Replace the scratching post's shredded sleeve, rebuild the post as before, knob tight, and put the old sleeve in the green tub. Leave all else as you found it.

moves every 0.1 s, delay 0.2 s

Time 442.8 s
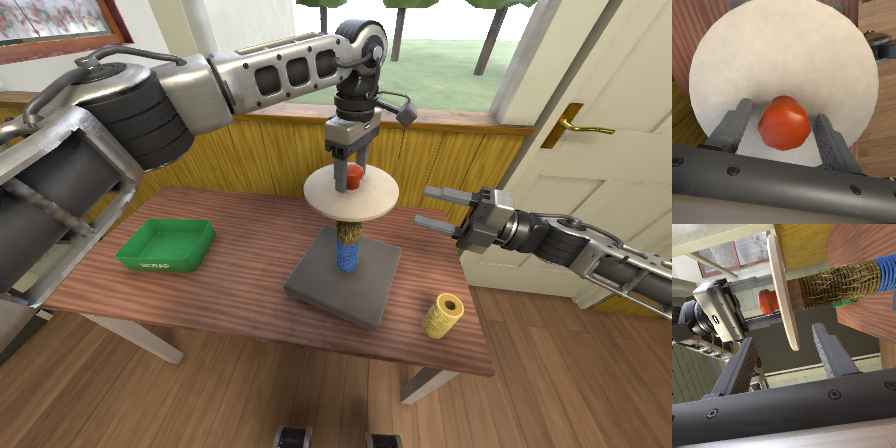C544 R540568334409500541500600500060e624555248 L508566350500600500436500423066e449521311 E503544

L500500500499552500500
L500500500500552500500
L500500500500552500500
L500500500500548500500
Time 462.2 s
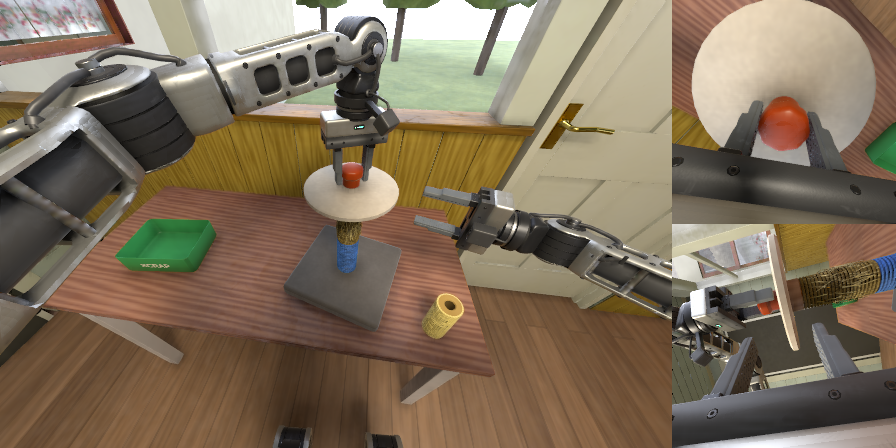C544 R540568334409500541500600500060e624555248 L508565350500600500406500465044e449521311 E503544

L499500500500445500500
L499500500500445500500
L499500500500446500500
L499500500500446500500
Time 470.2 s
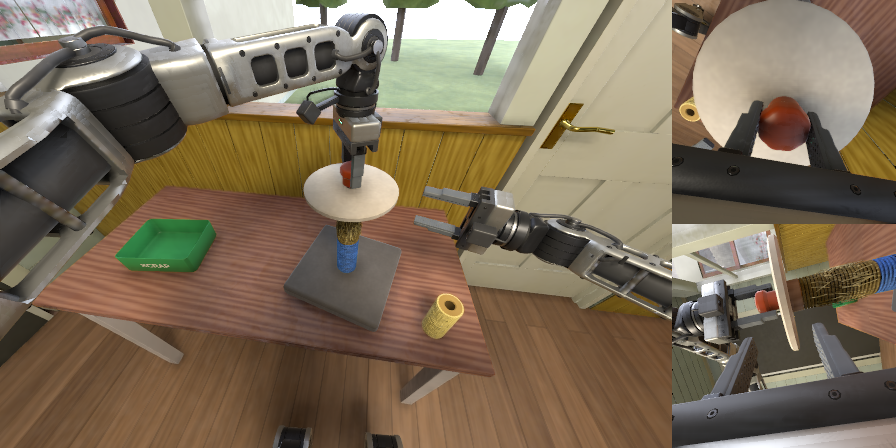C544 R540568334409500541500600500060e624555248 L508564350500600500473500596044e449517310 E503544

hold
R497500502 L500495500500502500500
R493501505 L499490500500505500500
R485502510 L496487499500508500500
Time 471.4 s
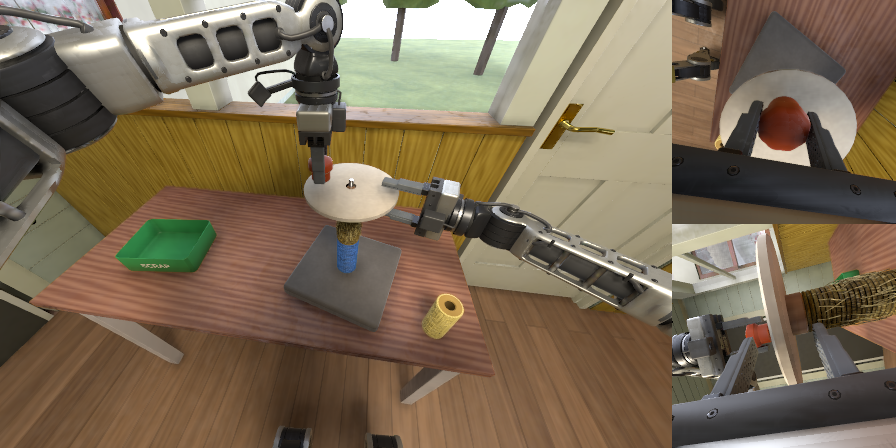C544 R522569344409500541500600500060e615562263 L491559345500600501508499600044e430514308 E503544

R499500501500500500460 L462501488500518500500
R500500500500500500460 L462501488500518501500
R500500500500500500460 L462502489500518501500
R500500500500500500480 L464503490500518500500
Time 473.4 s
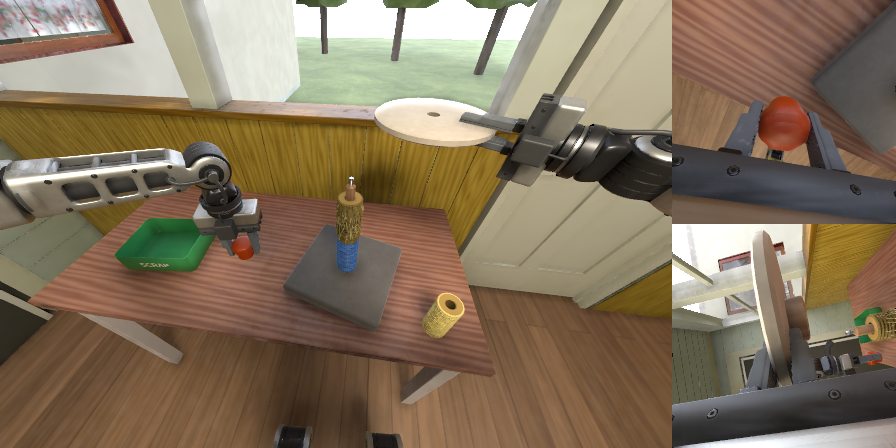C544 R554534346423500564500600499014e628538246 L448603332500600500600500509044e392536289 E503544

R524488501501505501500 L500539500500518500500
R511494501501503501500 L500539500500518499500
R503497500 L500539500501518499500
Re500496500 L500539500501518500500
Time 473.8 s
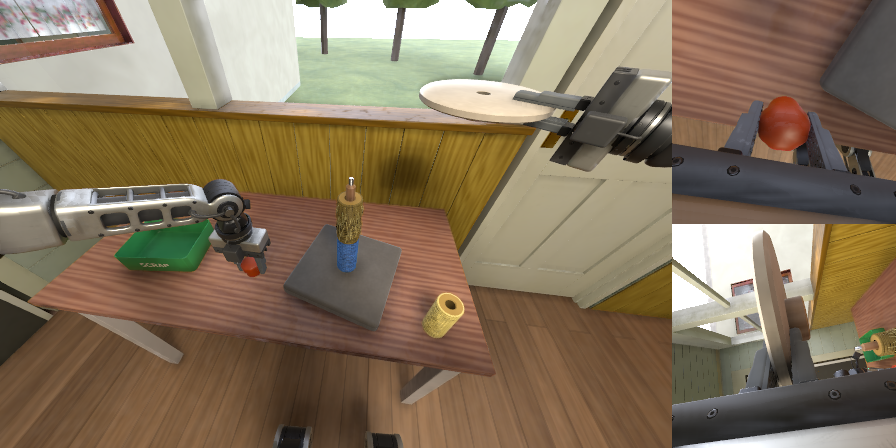C544 R569527346432500573500600500014e630533238 L449621332500600499598500481044e395543290 E503544

L500537499500517500500
L500531500500514500500
L499524499500510500500
L500516500501505500500
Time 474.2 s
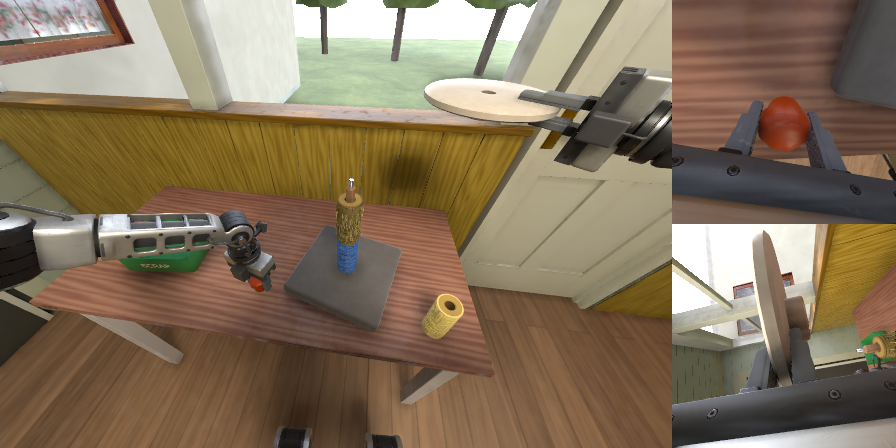C544 R570527346432500574500600500014e630533237 L449639332500600500589500455044e399551291 E503544

L500510500
L500505500500500500500
L500502500500500500531
hold
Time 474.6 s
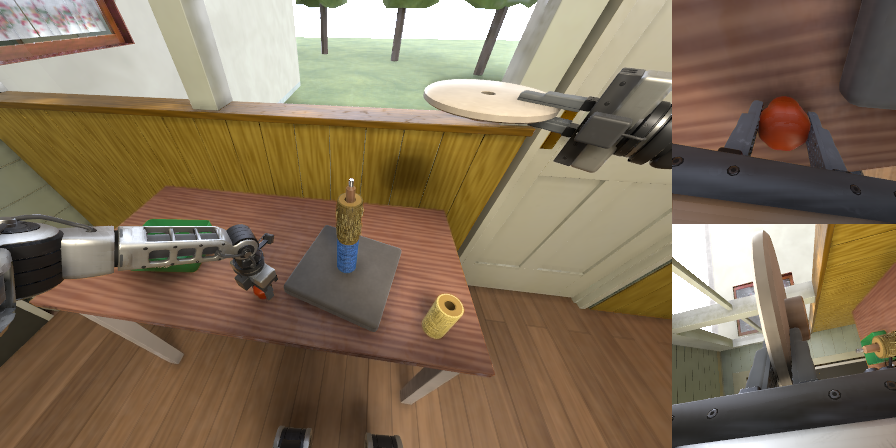C544 R570527346432500574500600500014e630533237 L448648332500600500585500447044e402555292 E503544

hold
hold
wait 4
R499498501
hold
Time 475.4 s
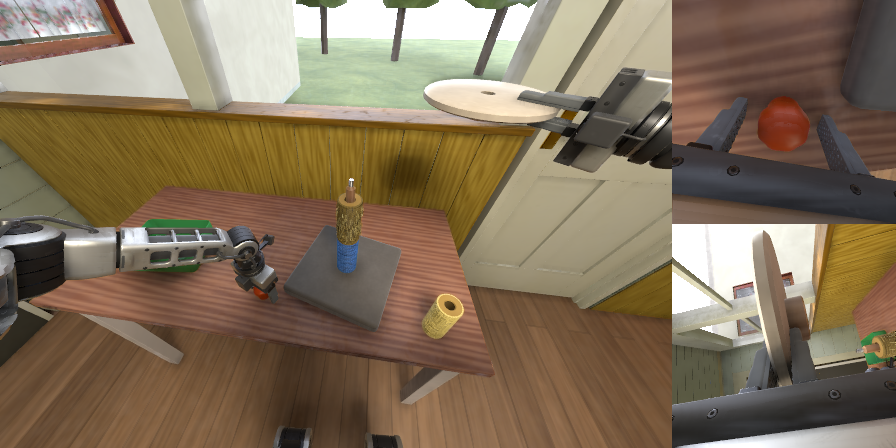C544 R570527346432500574500600500014e630533237 L449648332500600500585500447075e402555292 E503544

hold
hold
L500490500
L500478500
L500464500
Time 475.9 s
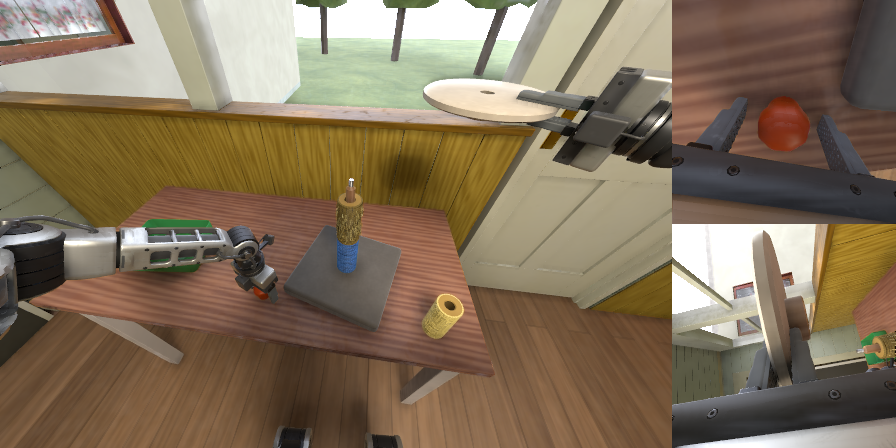C544 R570527347432500574500600500014e630533238 L448648332500600500585500447075e402555292 E503544

L501454499500501499525
L505452499503502497500
L510456497506504494500e484479491
L515463495508506490500
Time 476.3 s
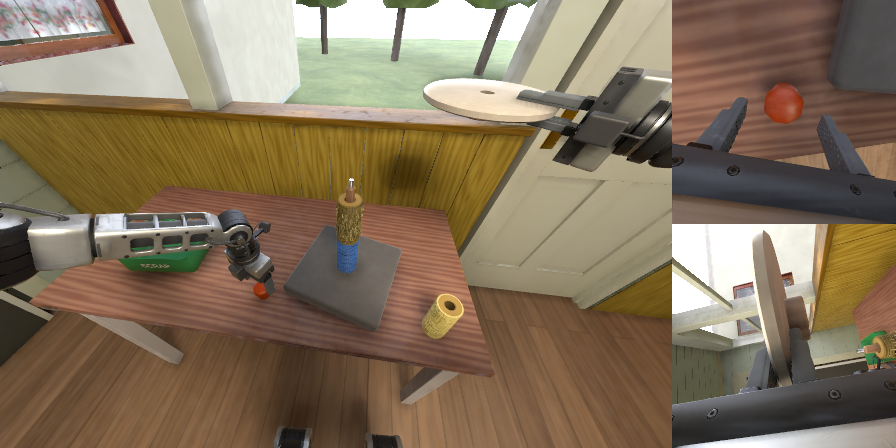C544 R570527347432500574500600500014e630533238 L449633332501600501584500446080e397548291 E503544

L519470495510507488500
L522472498511508487500
L525472501511508487500
L526472504511508487500
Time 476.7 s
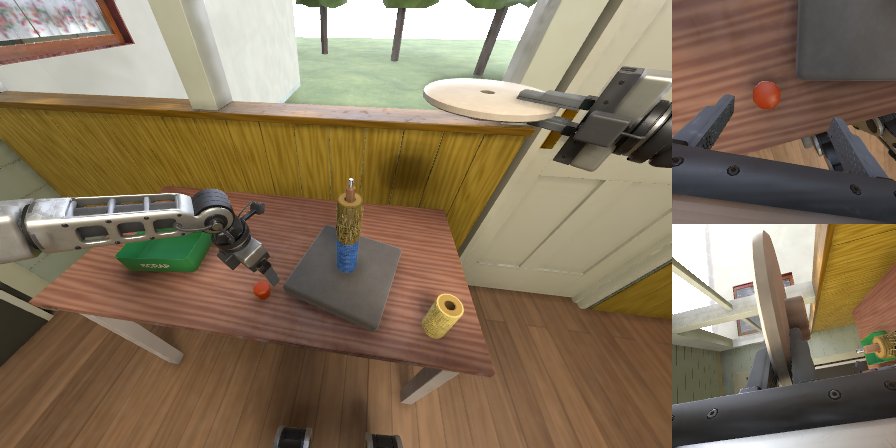C544 R570527347432500574500600500014e630533238 L454618330512599510580496441100e389541285 E503544

L528472507512508487500
L529471509512508487500
L530471510511509487500
L531471513511508487500
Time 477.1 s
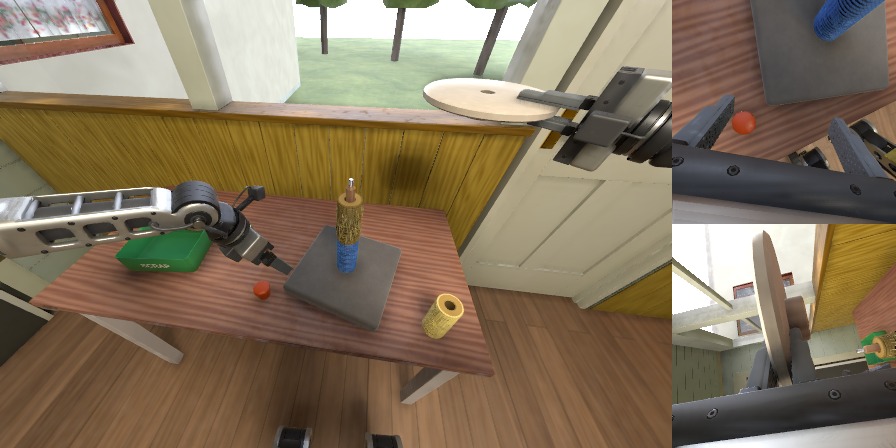C544 R570527347432500574500600500014e630533238 L466604332535590526570493429100e386540281 E503544

L532470514512508487500e504498506
L532470514512508487500e505499507
L531470514512508487500e507501508
L531470513511508487500e508502509
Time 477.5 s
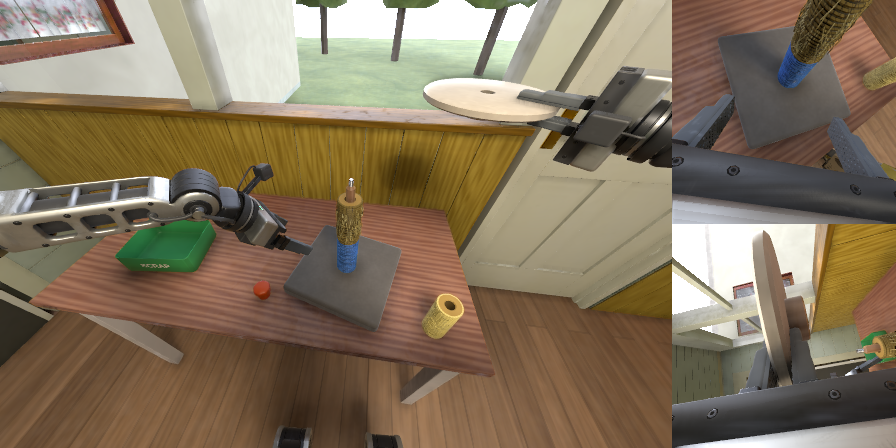C544 R570527347432500574500600500014e630533238 L480591337556575535559494419100e387540283 E503544

L529472512510507488500e508503509
L522478510509506490500e508502508
L515485506506504493500
L507492503
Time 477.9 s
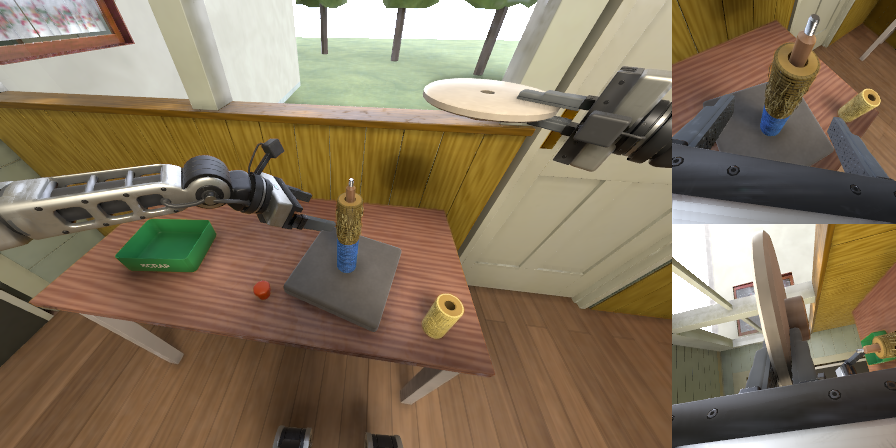C544 R570527347432500574500600500014e630533238 L494578343573557539548498412100e391540287 E503544

hold
hold
hold
L503504501
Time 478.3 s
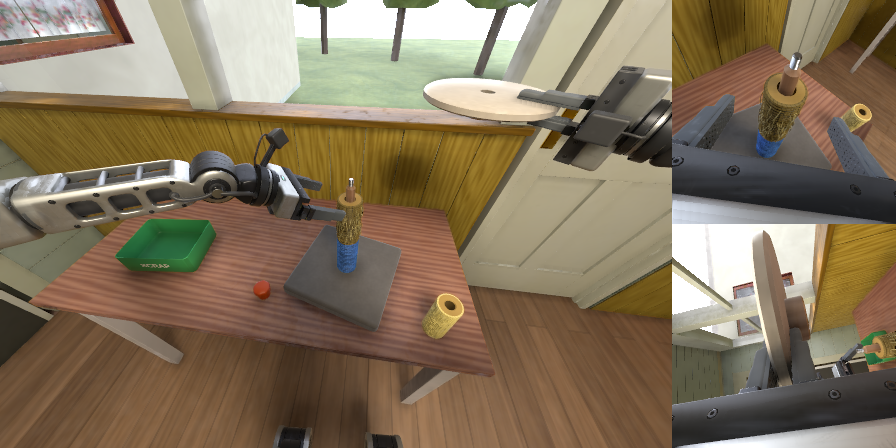C544 R570527347432500574500600500014e630533238 L498573345577550539545500411100e392540288 E503544

L508509503500500500485
L516517507
L522523511
L527523514
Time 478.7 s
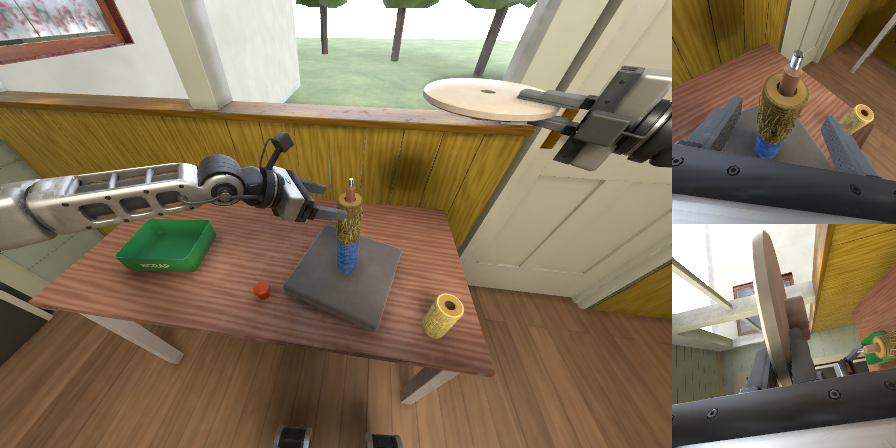C544 R570527347432500574500600500014e630533238 L500576346577550539545500411085e394542290 E503544

L528520514
L522514511
L513508507
L505504503
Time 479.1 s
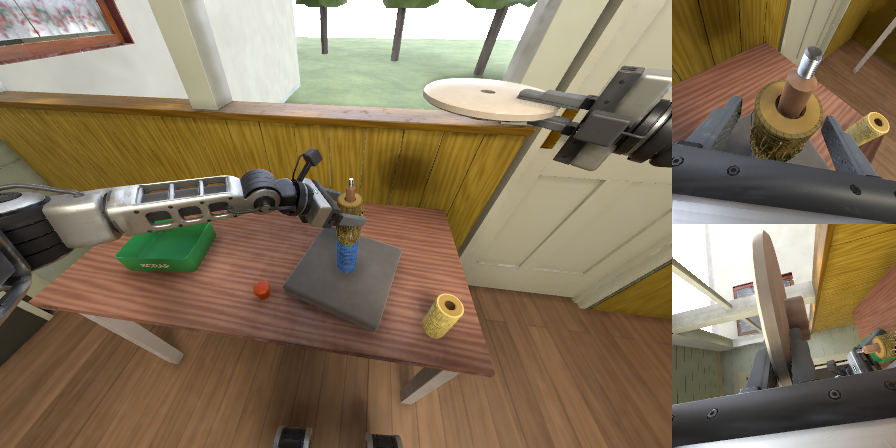C544 R570527347432500574500600500014e630533238 L512586352577550538545500411085e405548297 E503544

hold
hold
L500499500500500500467
hold
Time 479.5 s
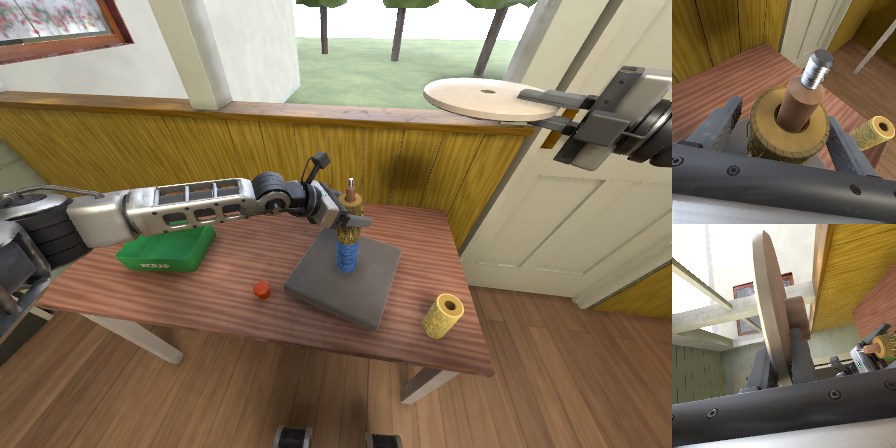C544 R570527347432500574500600500014e630533238 L514587353577550539545500411085e408550298 E503544

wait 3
L499500500500500500494
hold
hold
L500500499
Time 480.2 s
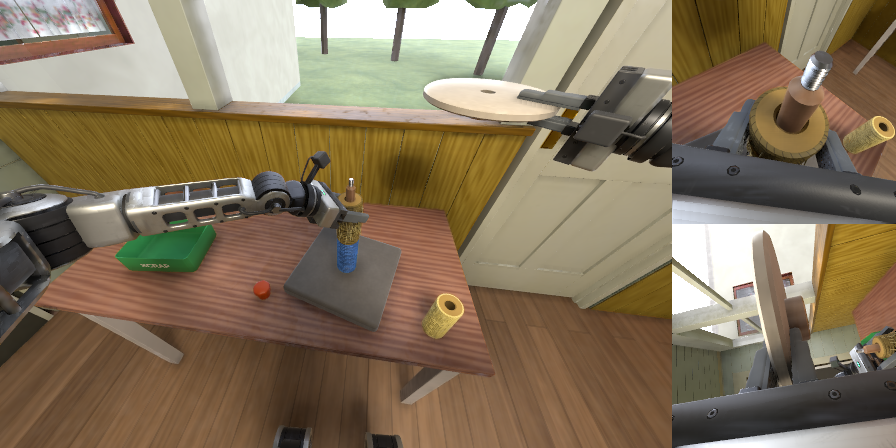C544 R570527347432500574500600500014e630533238 L514587353577550539545500411057e408550298 E503544

hold
hold
L500492500
L500483500
L500470500e498484503
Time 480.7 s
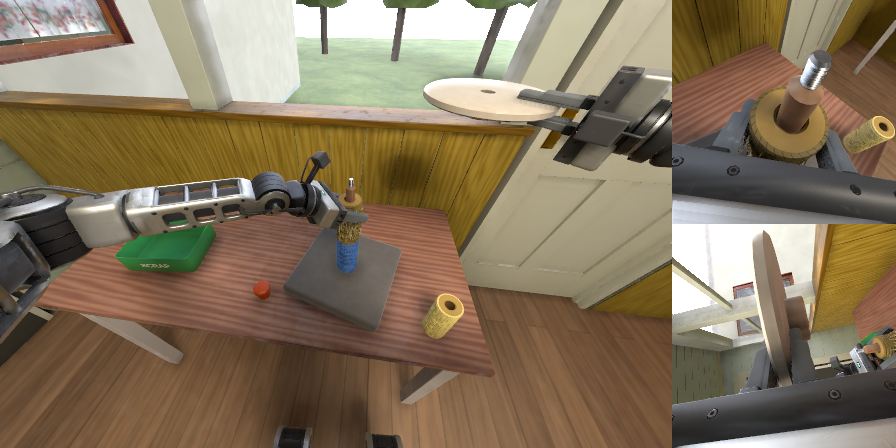C544 R570527347432500574500600500014e630533238 L514587353577550539545500411057e408550298 E503544

L500461500e496478503
L500453500e497476503
L500449500e499477503
L500447500e500475503
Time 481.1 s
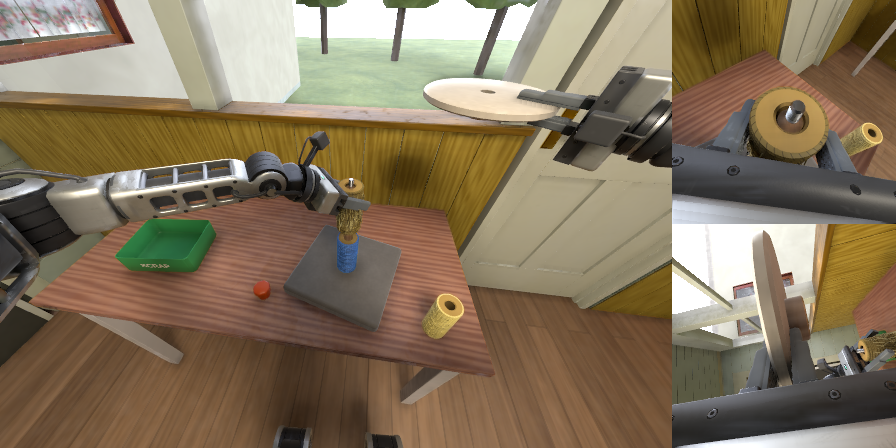C544 R570527347432500574500600500014e630533238 L514578353577550539545500411057e407544299 E503544

L500447500e501474503
L500447500
L498450500
L491461501
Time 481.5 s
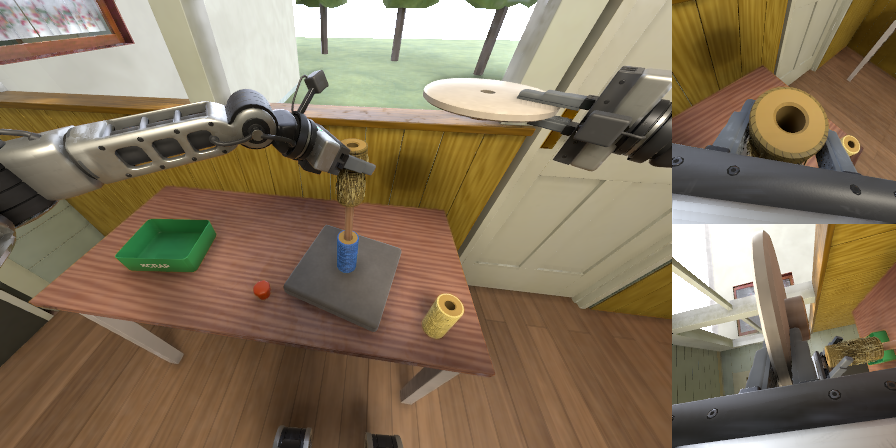C544 R570527347432500574500600500014e630533238 L514553353577550539545500411057e407532300 E503544

L481475503
L467490506501499500500
L456502508501497500500
L451513509500493499500
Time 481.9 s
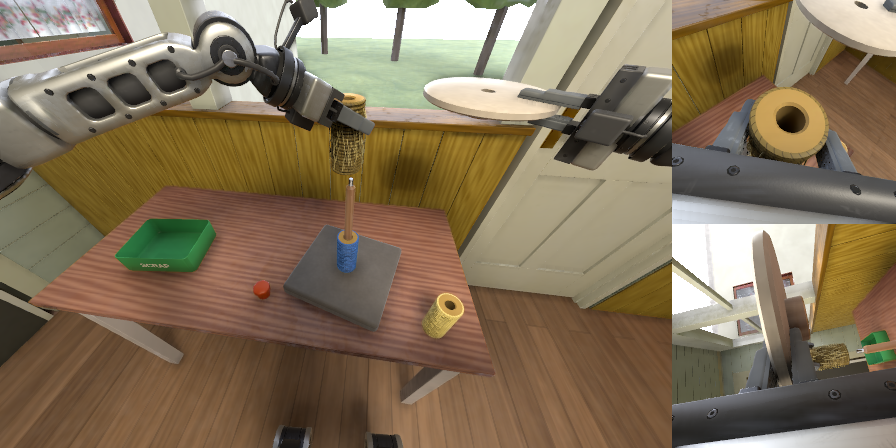C544 R570526347432500574500600500014e630533238 L510536354577550539545500411057e405526300 E503544

L451520509499489500500
L452524509500487500500e473505474
L453525510500487500500
L452525510500487500500
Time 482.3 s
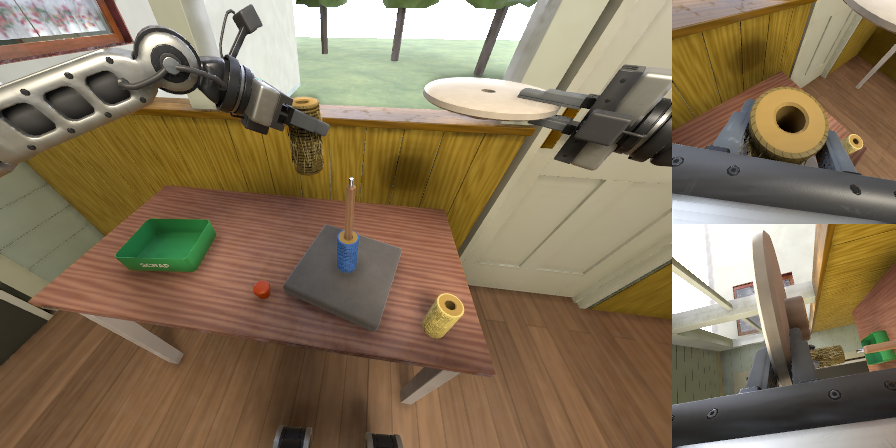C544 R570526347432500574500600500014e630533238 L489540357573550547554500416057e393530290 E503544

L452525509500486500500
L453525509500486500500
L452525509500486501500
L452525509500486501500
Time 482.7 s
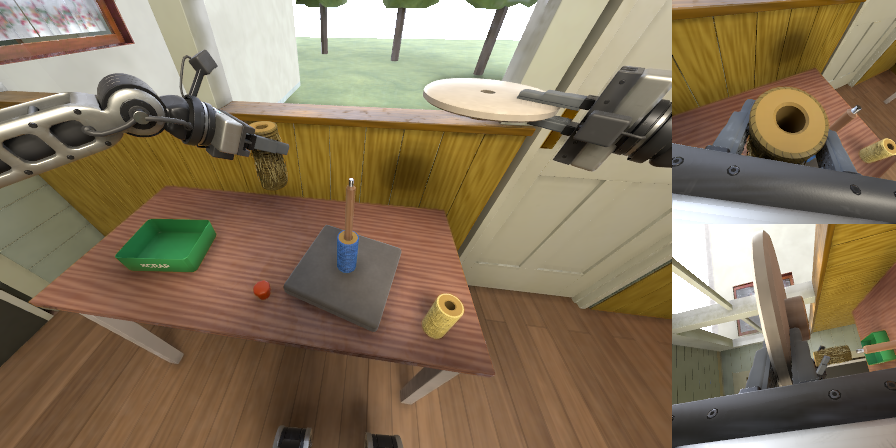C544 R570527347432500574500600500014e630533238 L471550361564550559568500427057e383533278 E503544

L452525509500486500500
L452525509500486500500
L451525509500486500500
L451525509500486500500
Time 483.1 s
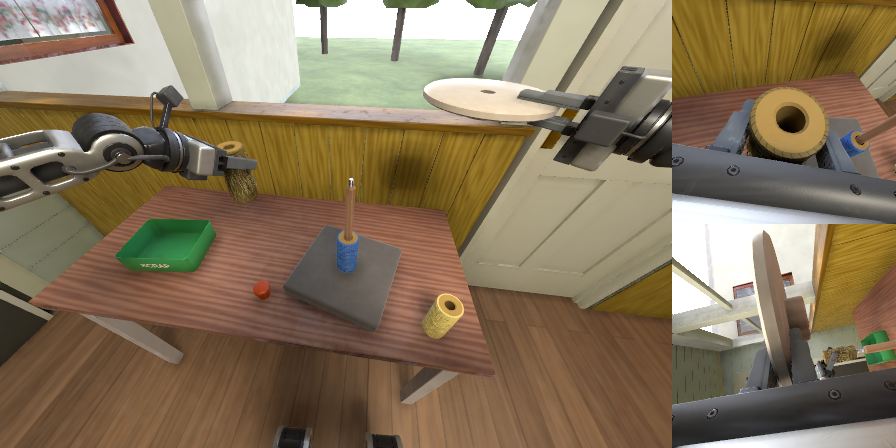C544 R570527347432500574500600500014e630533238 L447563366548550572583500445057e378535268 E503544

L451525508500486500500
L452525508500486500500
L451525508500486500500e498500495
L451524508500486500500
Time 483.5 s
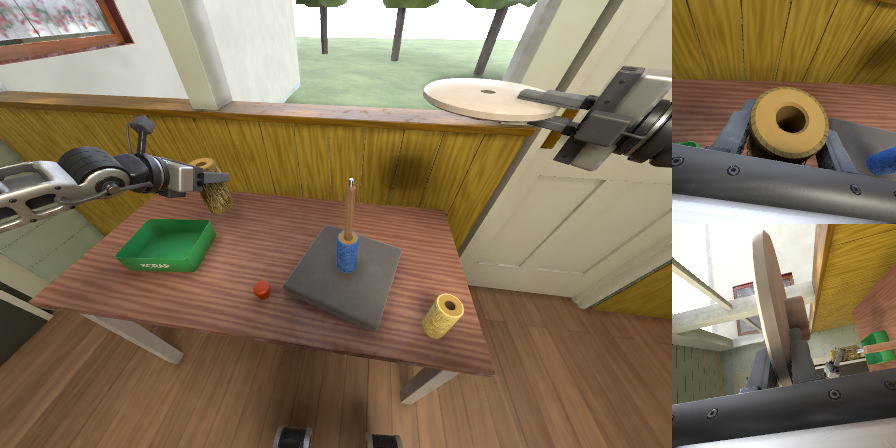C544 R570527347432500574500600500014e630533238 L425574370531550581593500464057e375537262 E503544

L451524508500486500500
L452526507500486500500
L452525507500486500500
L451525507500486500500
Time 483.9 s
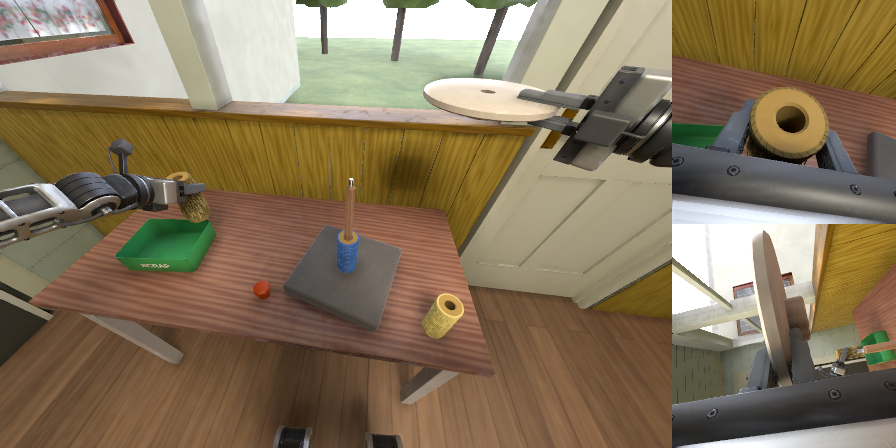C544 R570527347432500574500600500014e630533238 L404586373514550585599500484057e375538260 E503544

L451524507500486500500
L453524507500486501500
L456522506500487501500
L466517504500490500500
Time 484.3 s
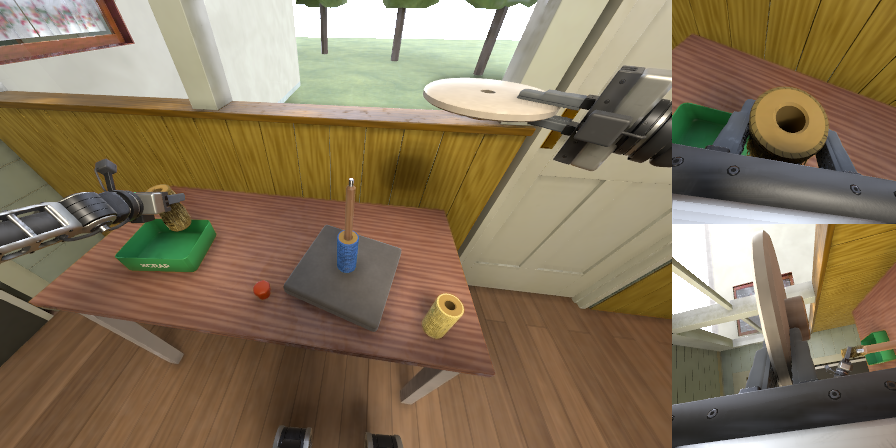C544 R570527347432500574500600500014e630533238 L382597377496550587600499505057e376544262 E503544

L477511503500493500500
L488506501500496500500
hold
hold
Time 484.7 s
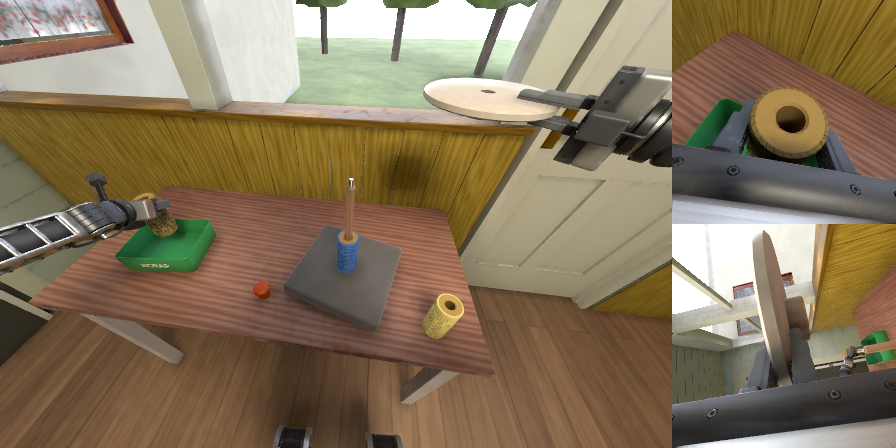C544 R570527347432500574500600500014e630533238 L368604379483550585598500519057e379549266 E503544

hold
L500503500
L500508500
L501518500
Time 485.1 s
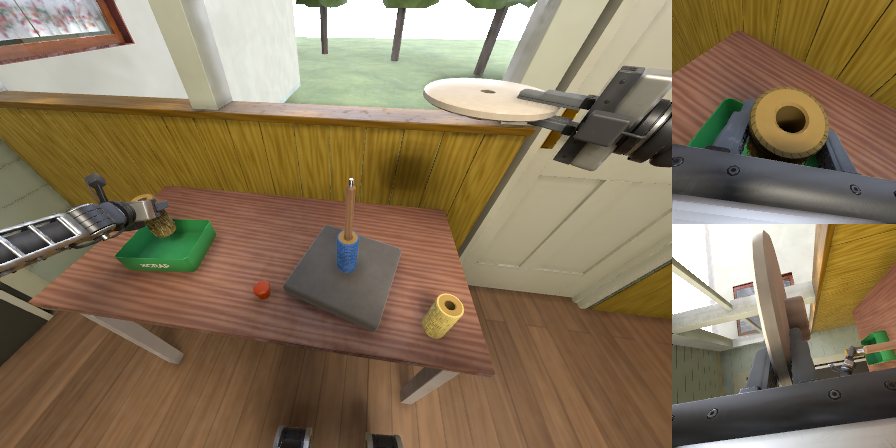C544 R570527347432500574500600500014e630533238 L366605379481550585598500522057e379550266 E503544

L500526500e510524502
L500532500e513529503
L499534499e515528504
L500527499e514522504
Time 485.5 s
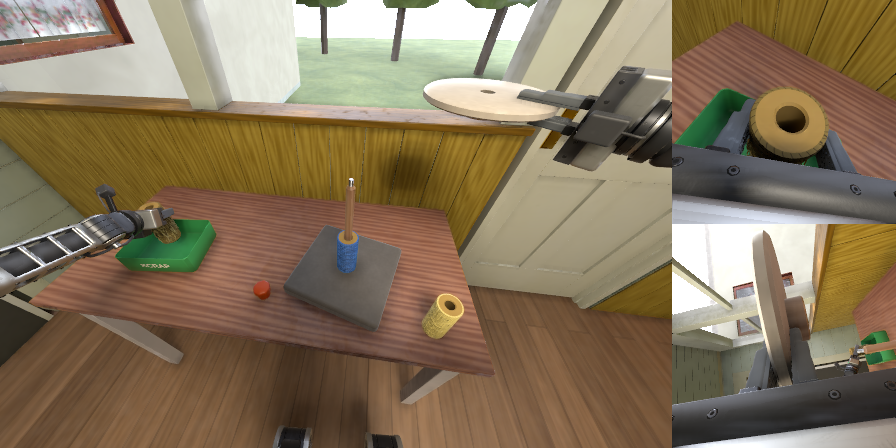C544 R570527347432500574500600500014e630533238 L366615379481550585598500522057e382556267 E503544

L500520499e511516504
L500514500e508510504
L501509500e506507503
L500504500e503503501
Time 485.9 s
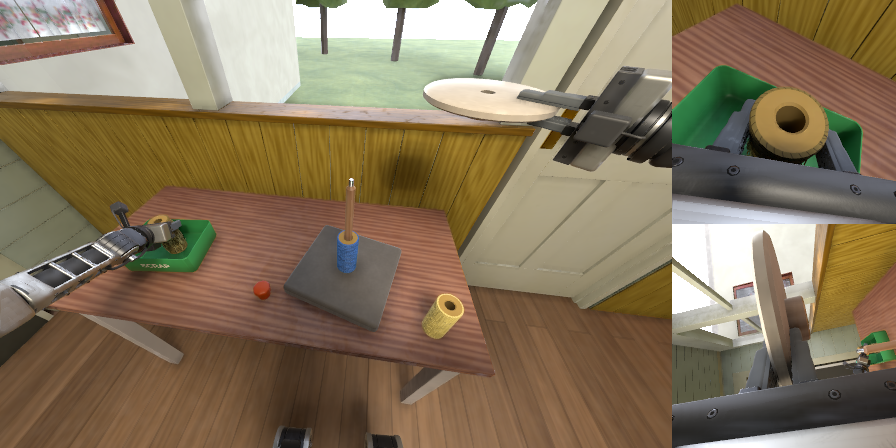C544 R570527347432500574500600500014e630533238 L366625379481550585598500522057e388566269 E503544

L500501499500500500528
hold
L500500500
hold
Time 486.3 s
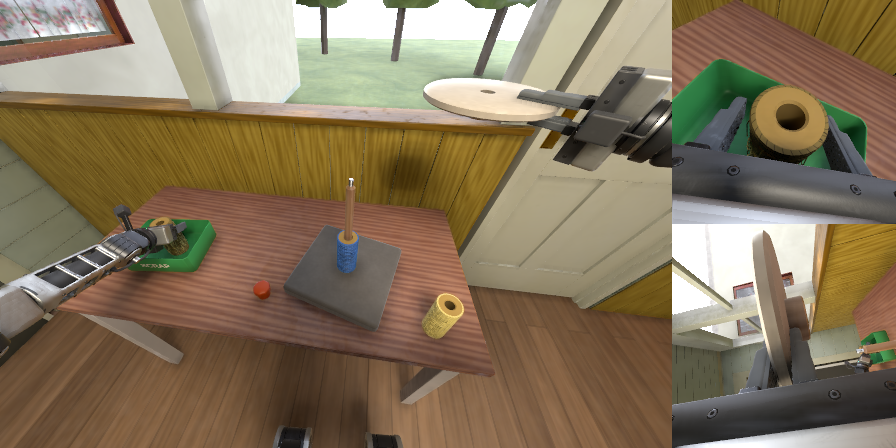C544 R570527347432500574500600500014e630533238 L366628379481550585598500522078e389568269 E503544

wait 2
L500492498
L501481496e490495487
L502467492e484491479
L504458489500501500515e480483477
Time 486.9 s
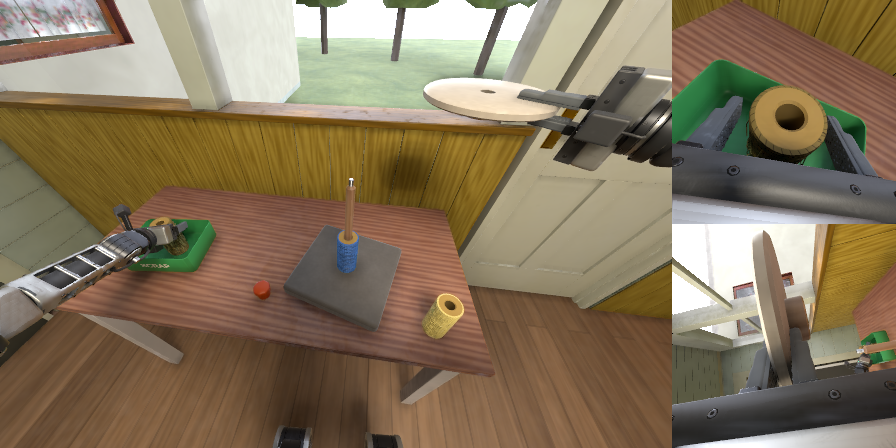C544 R570527347432500574500600500014e630533238 L366626379481550585598500522085e389567268 E503544

L513459488500504500500
L526469487500507500500
L539481486500511500500
L549490485500515499500
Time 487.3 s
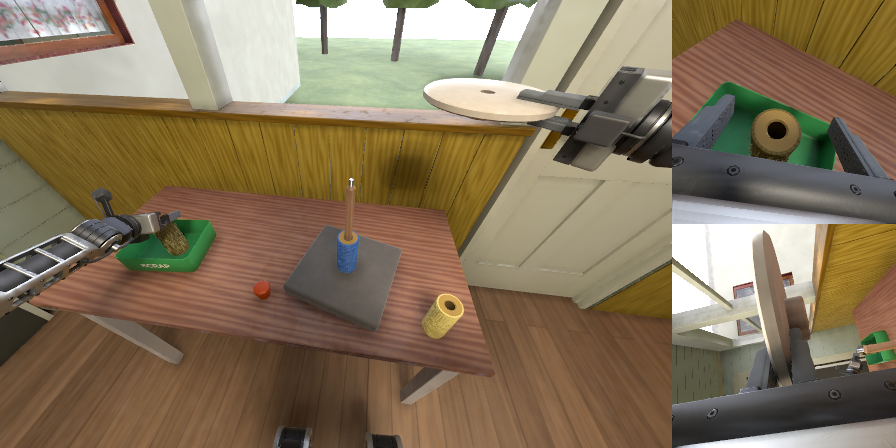C544 R570527347432500574500600500014e630533238 L368612375482550585598500520100e381561259 E503544

L554494484500517499500
L555495484500517500500
L555495484500517500500
L555495483500517500500e496489499
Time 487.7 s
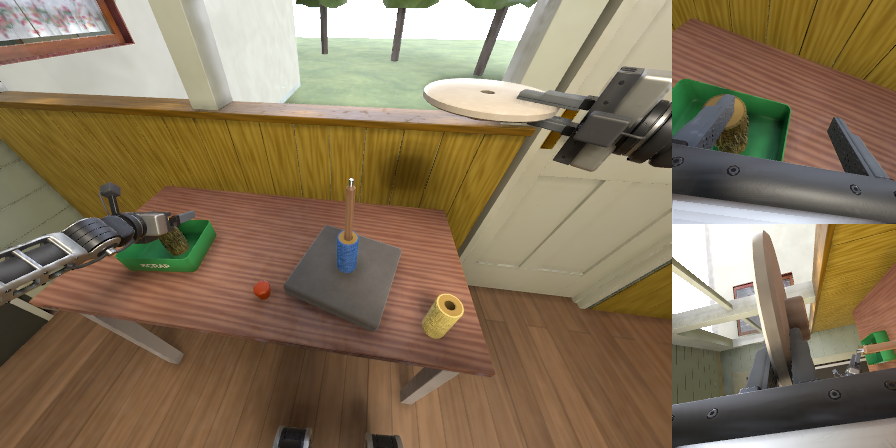C544 R570527347432500574500600500014e630533238 L389604368501550587600500499100e376555253 E503544

L555495483500517500500
L554495483500517499500
L554495483500517499500
L554494482500517500500
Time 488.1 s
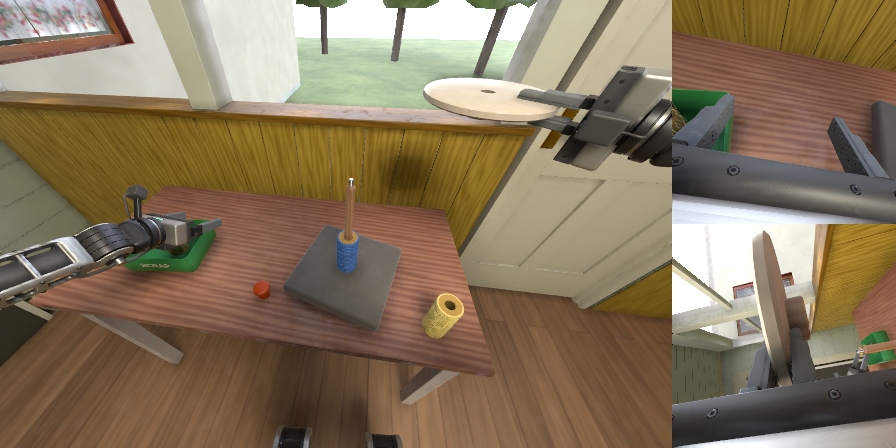C544 R570527347432500574500600500014e630533238 L410602361520550584597501477100e375551252 E503544

L555494482500517500500
L555495482500516500500
L555496481500516500500e505503514
L554497481500517500500e506503517
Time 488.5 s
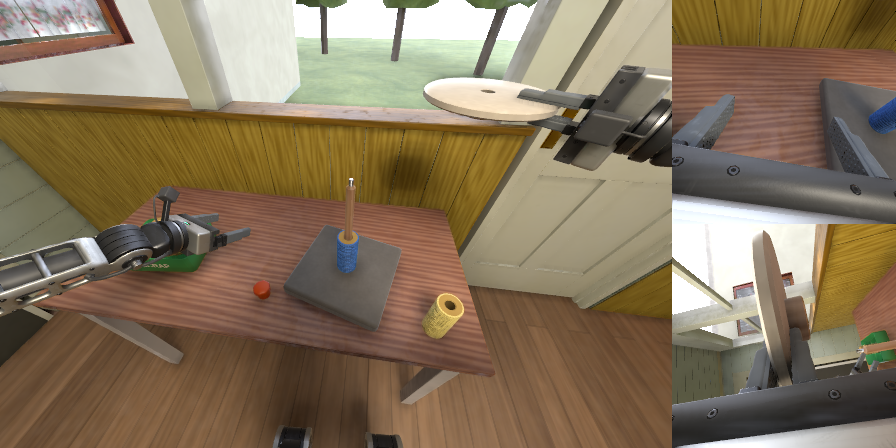C544 R570527347432500574500600500014e630533238 L434600354541550576588500453100e376550254 E503544

L554497481500517499500
L554499481499517500500
L553499481500517500500
L553500481500517500500
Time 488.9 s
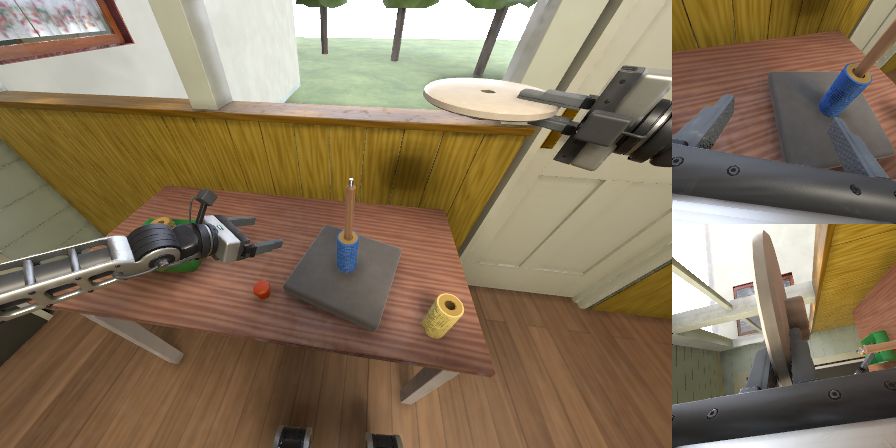C544 R570527347432500574500600500014e630533238 L462598345561550562572500430100e379553261 E503544

L553502480500517500500
L553504480500517500500e522511527
L552505481500516500500e525510528
L552507481500516500500e528511528
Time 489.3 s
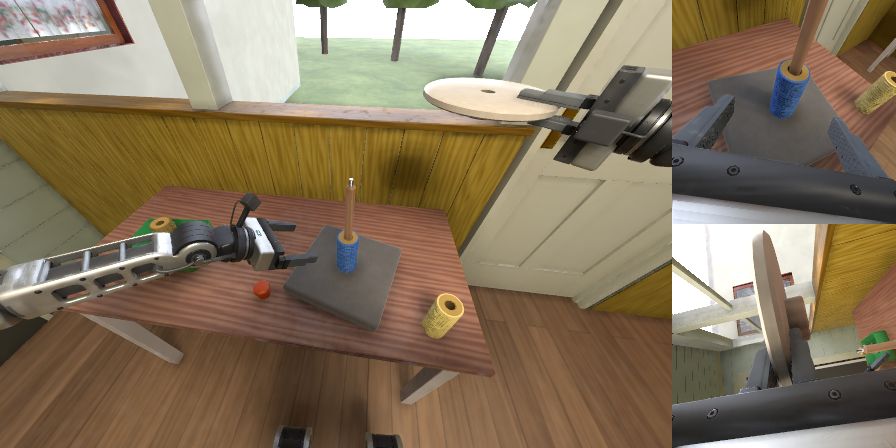C544 R570527347432500574500600500014e630533238 L485598336574550544551500414100e386559271 E503544

L551509480500516499500
L551510480500516500500
L550513480500516500500
L549515481500516500500
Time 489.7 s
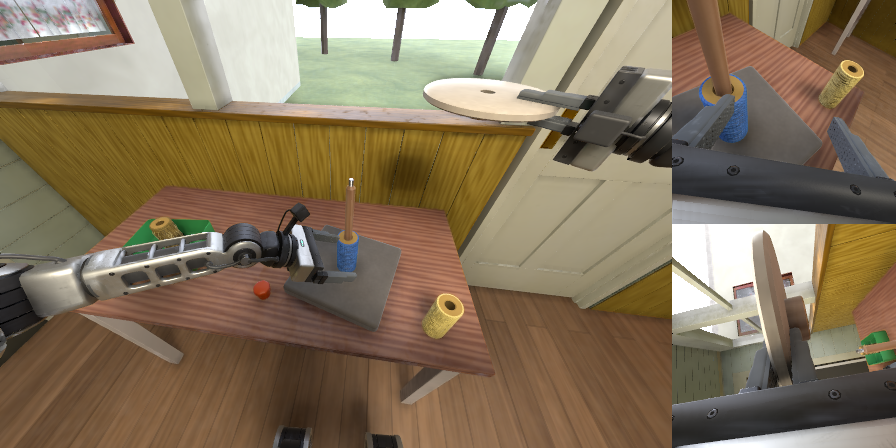C544 R570527347432500574500600500014e630533238 L508602328583550525528500404100e398564283 E503544

L548515481500516500500
L548515481500516500500
L547516481500515500500
L544515483500514500500
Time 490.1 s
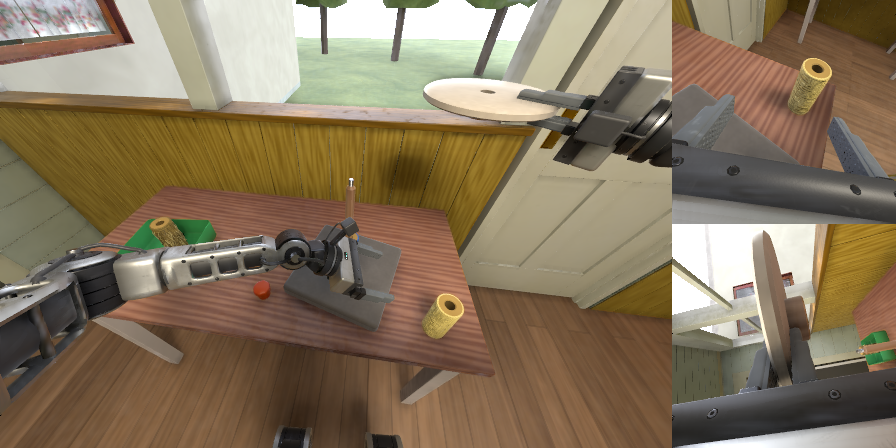C544 R570527347432500574500600500014e630533238 L531608319587550503504500400100e416570293 E503544

L533511487500511500500
L522507491500508500500
L511503495
hold
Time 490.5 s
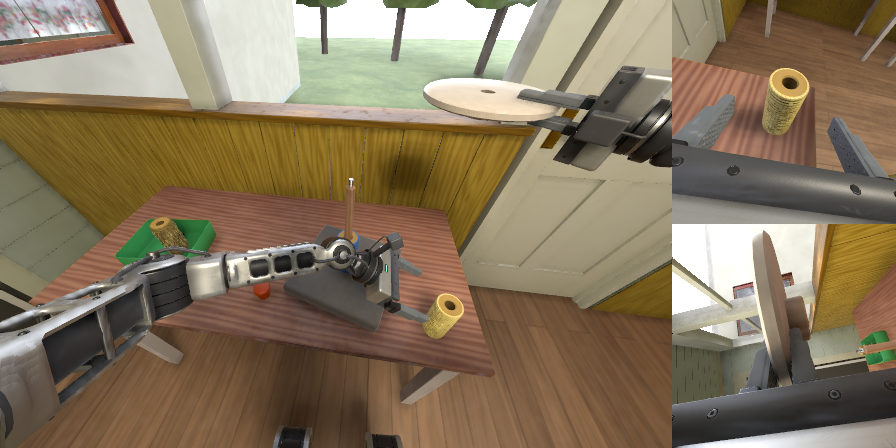C544 R570527347432500574500600500014e630533238 L548614312586550486484500401100e435576295 E503544

hold
hold
hold
hold
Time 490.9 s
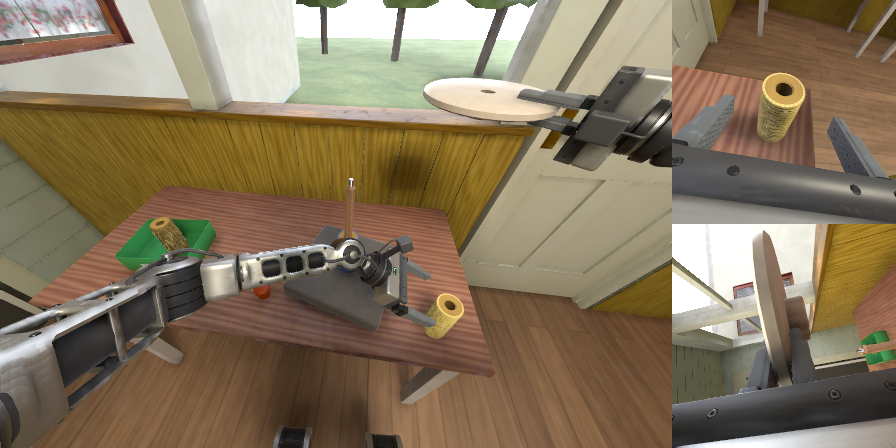C544 R570527347432500574500600500014e630533238 L552615311585550482480500402100e439576295 E503544

L503504500
L508509499500500500485
L517516497
L525521496
L531522495
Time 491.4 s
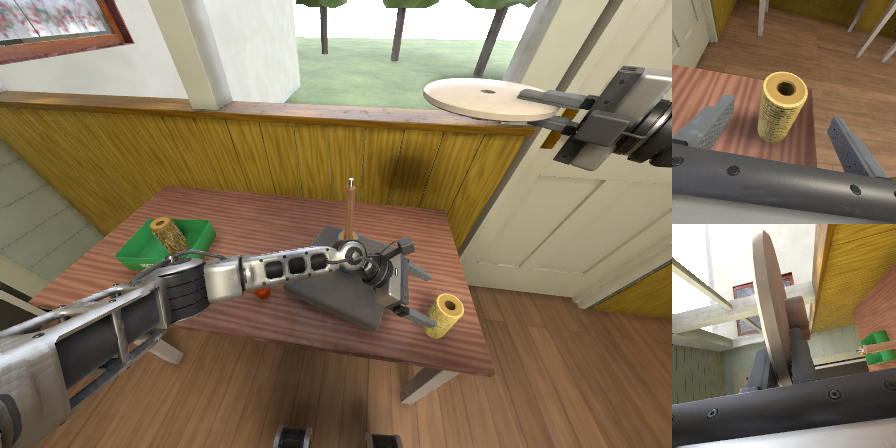C544 R570527347432500574500600500014e630533238 L554617310585550482480500402100e441577294 E503544

L531521494
L524515495
L515509497
L507504499
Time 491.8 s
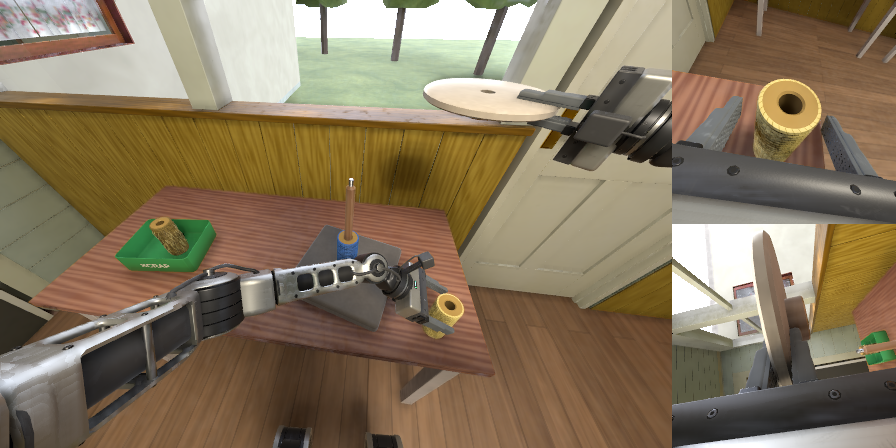C544 R570527347432500574500600500014e630533238 L565625309585550482479499402085e455581290 E503544

hold
hold
L499500500500500500467
hold
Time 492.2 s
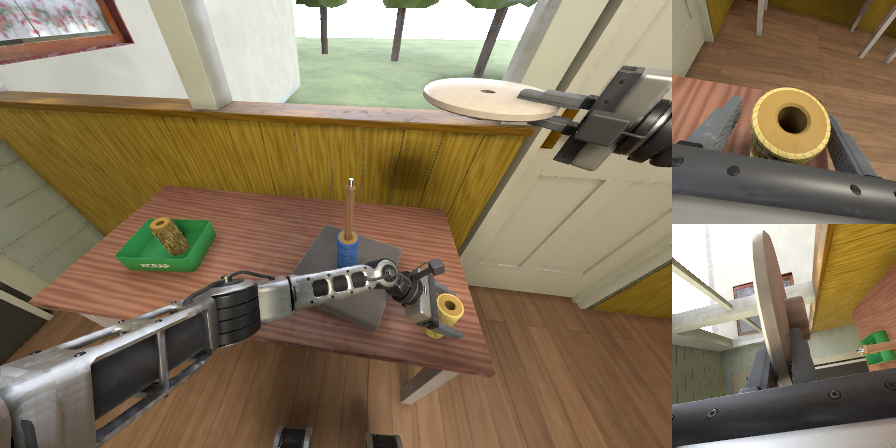C544 R570527347432500574500600500014e630533238 L570629308585550482480500402085e461582289 E503544

hold
hold
hold
L500499500500500500494
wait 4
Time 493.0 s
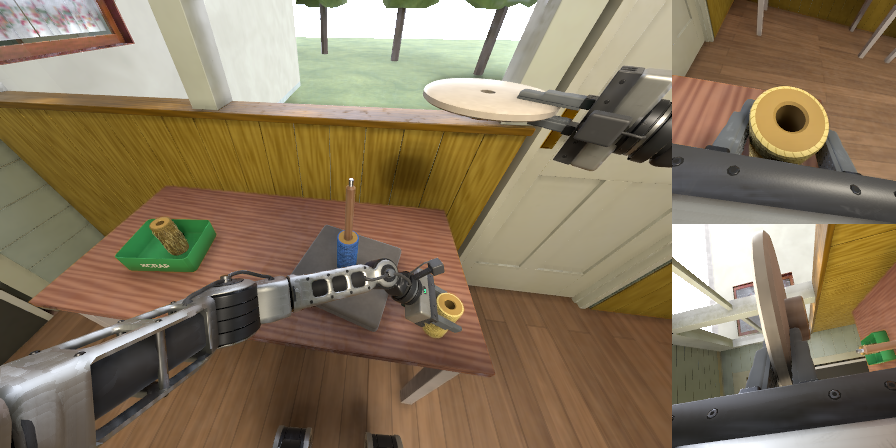C544 R570527347432500574500600500014e630533238 L570629308585550482480500402057e460582289 E503544

hold
L500499499
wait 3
L500492500
L500482500
L499469501
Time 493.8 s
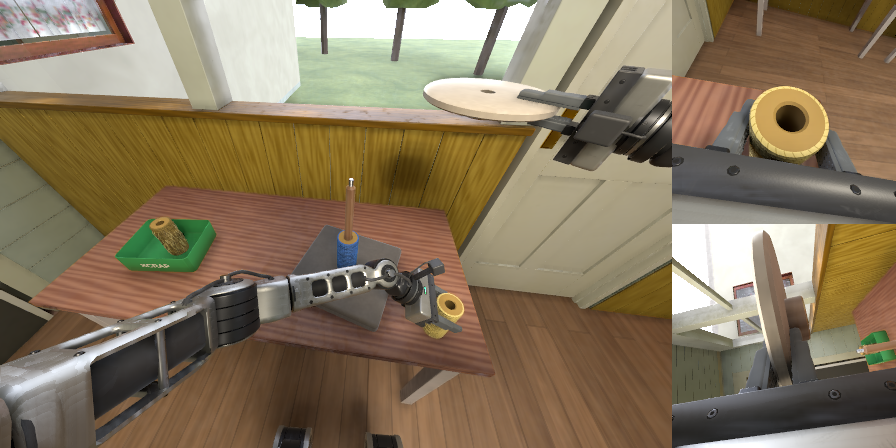C544 R570527347432500574500600500014e630533238 L570629307585550482480500402057e460582289 E503544

L496458504500499500500
L490453508500496500500
L483454514500493500500
L479455518500490500500
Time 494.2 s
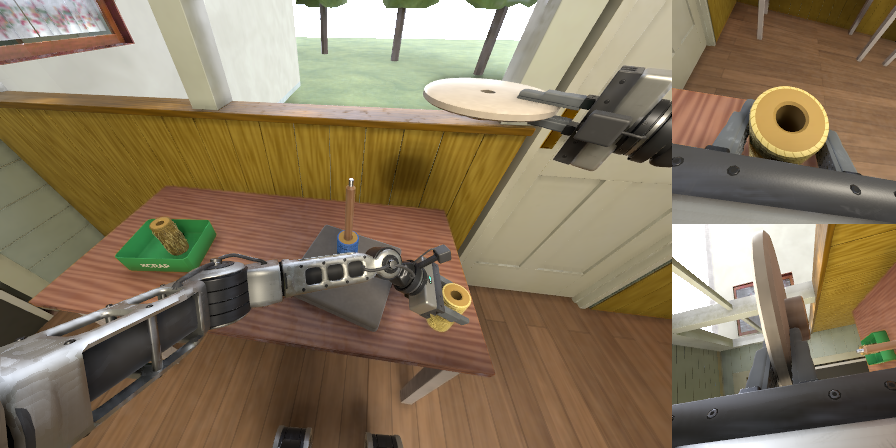C544 R570527347432500574500600500014e630533238 L570616308585550483480500402057e455576295 E503544

L477456520500489500500
L476458520500489500500
L475458521499489500500
L475457521499489500500
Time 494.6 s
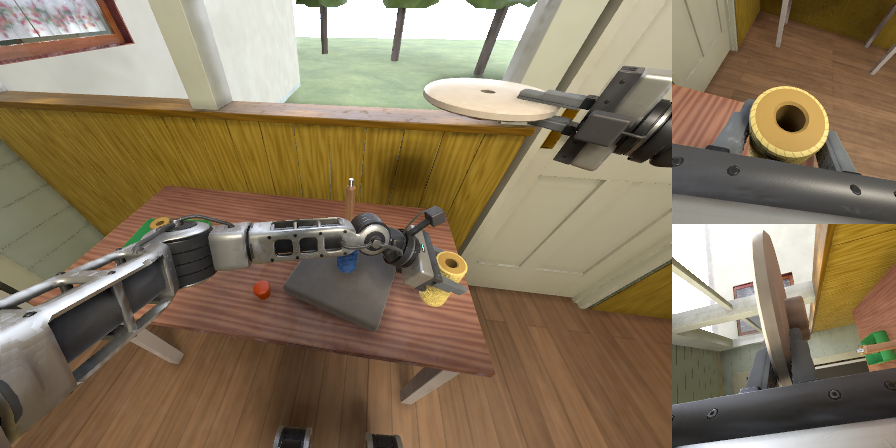C544 R570527347432500574500600500014e630533238 L561596316586550495494501400057e443564303 E503544

L475457521500489500500
L476458521500489500500
L476458521500489499500e480477502
L475457521500489499500
